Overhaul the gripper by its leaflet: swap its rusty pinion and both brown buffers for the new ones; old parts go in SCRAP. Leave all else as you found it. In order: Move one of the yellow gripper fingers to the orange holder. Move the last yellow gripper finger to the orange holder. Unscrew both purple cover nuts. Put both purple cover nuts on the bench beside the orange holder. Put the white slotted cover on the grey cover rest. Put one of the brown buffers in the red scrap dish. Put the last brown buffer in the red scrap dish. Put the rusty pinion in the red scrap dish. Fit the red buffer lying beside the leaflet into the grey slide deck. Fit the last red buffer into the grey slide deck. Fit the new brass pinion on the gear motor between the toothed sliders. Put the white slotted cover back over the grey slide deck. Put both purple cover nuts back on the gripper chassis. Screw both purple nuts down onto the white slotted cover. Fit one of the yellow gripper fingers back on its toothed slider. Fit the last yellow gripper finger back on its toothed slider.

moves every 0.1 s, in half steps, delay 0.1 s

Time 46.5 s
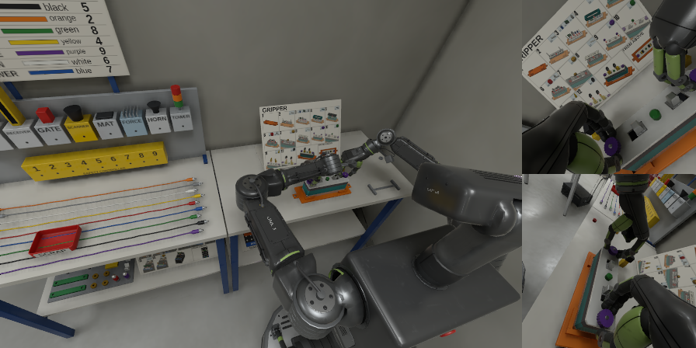C546 R608678427500600499400500506027t514525623i523567625m505567625r490542557l478541551e683643379 L566678416499600500511500401024t515474624i522435625m506435624r490457556l478458551e505629354

R498496498502590500500 L498498498500590498500i501500500e455492475
R498498498500584500500r500500502l501500502e512510488 L498498500500586498500
R498498498500582500500e490536497 L498496500500582498500t500499499
R499498496500582500500i500501500r500500502e475552502 L498498500500580498500
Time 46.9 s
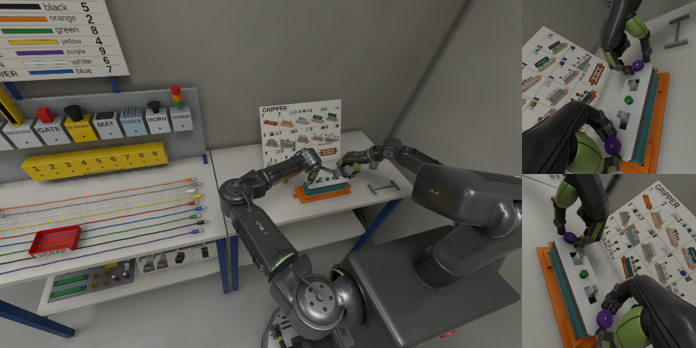C546 R608678426500600499425501566027t515525624i523567625m506567625r490541561l478540555e691642374 L566678416499600500447500415024t514473624i523435625m506435624r490457556l478458551e494628349

R499496496502582500500t500503500i500499500m500499500r500499505l501499504 L498498498500580500500t501500500i500500501m501501501r500502505l500502504
R498498498500582498500t500505500i500497500m500496500 L498498498500582500500t501501501i500503501m501503501r500503510l501503509
R498498498500584498500t500505500l500499503 L500498498500584500500t501502501i500499500m500504501l501502508e547540523
R499498496500578498500t500501500i500497500m500496500 L500500498500578500500m500505500
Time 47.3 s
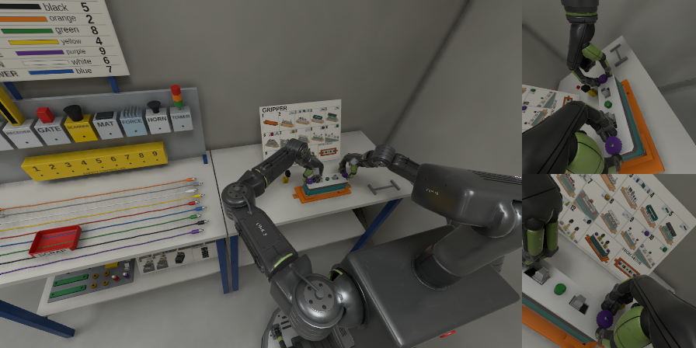C546 R608678426499600499477501597023t515528625i523566625m506565625r490540565l479539559e685650376 L566678416499600501408499461023t515474624i524435626m507436626r490460563l479461557e496632350

R499496496500546498500t501504499i500501500m500499500 L499500496500548500500t500496499i500503499m500501499
R498498498498506498500t501509498i500498500m500498499r500500498l500500499 L499498496500508500500t500491498i500507499m500503498r500499498l500500498
R498498498498462498500t502514496i499496499m500496498r500500497l501500497 L497498495500460500500t501488498i499508499m500504498r500500497l501500497
R498498498500428498500m500495498 L497498495500426500500t501491498i499505499m500504498
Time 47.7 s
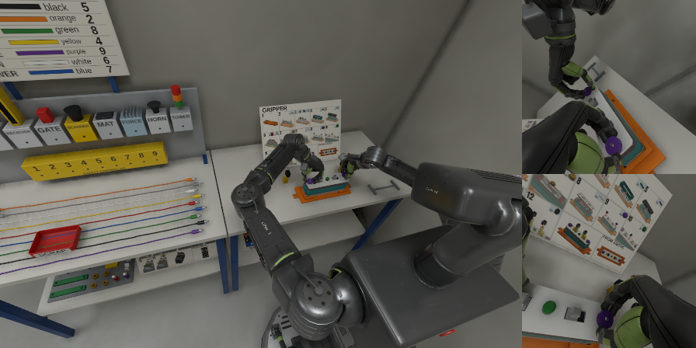C546 R608678427499600499499501600021t515529624i524565625m506564625r490540565l478539559e678651379 L566678416499600501402499482021t514473624i524437625m506437625r490460565l479461559e503636353

R500498498500416500500t501514496i499495498m500494498r500500497l501501497 L498496498502416500500r500500497l501499497
R500498500500420502500r500500497l501501497 L500496498502420498500t503491498i499506499m500506498r500500497
R498498500500422502500e530480486 L500496498502422498500t504489497i499507498l500500498e485464492
R498498500500420502500t499513497r500500497l500500498 L498496498502420498500t504488497m499506498r500500497l500500498
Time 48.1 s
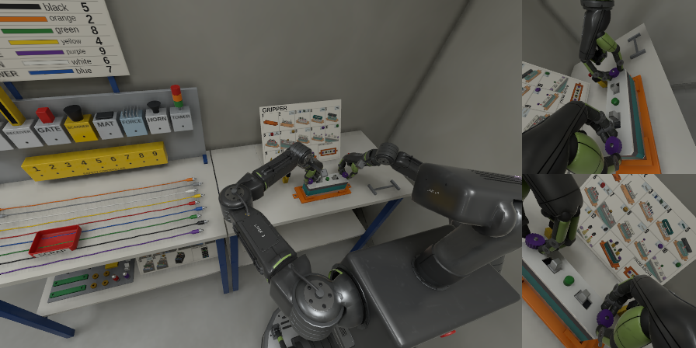C546 R608678426500600499443501582019t516530624i523565625m506563625r490540561l479540555e687649374 L566678416499600500429500430020t514472624i524437626m507437625r490460561l479460555e494633348

R498498498500418502500 L500496498502418498500l500500498
R498498498500416502500i500495499r500501497l500500498 L500496498502416498500r500499497l500499498
R498498498498410502500 L500496498502410500500l500499498
R496498497498402502500 L502496498500402500500e562488533
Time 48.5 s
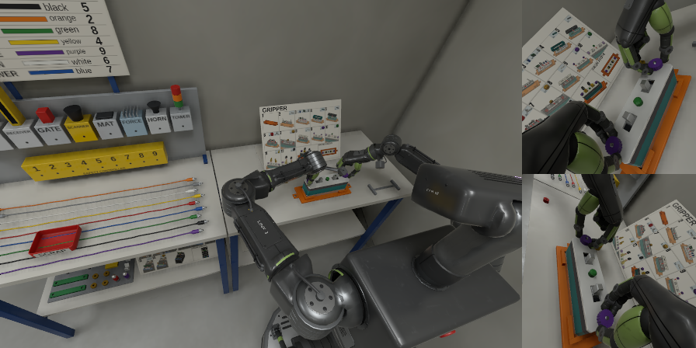C546 R608678427500600499409500542019t515530625i523565625m506564625r490540559l479540553e688646374 L566678416500600500474500403019t514472624i524437625m506438625r490460559l479460553e496628350

R496498497500396502500t500513496r500501499l500501499 L502496498502396500500r500499499l500499499
R497498495502392502500t500511497i499496499m500495498e420486549 L502496498502392500500t503490497i499506498m500504498
R497496495500426502500t500505499i500498500m500498500 L502496498502426500500t501496499i500502499m500501499
R497496495500474500500t500499500i500501500m500501500r500499500l500499501 L502496498502474500500t501500500i500499500m500499500r500501500l500501500
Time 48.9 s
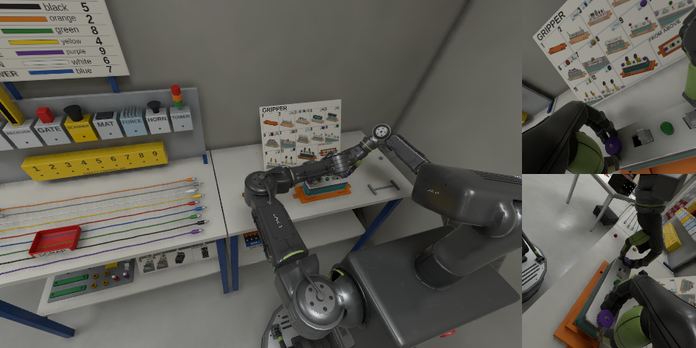C546 R608678427499600499408499461020t515529625i524564625m506563625r490541557l478541552e675646382 L566678416499600500554500416020t513473624i524437625m505438625r490458557l478459552e511628357

R497498495500532498500t500498500i500503500m500503500 L502496498502532500500t501502500i500496500m500497500
R499500496501580496500t500498500m500503500e563504467 L500496498500580500500e437494477
R501500496501600496500i500502500 L498496498500600502500t501501500
R500498498502600498500i500499500m500501500 L498496498500600500500
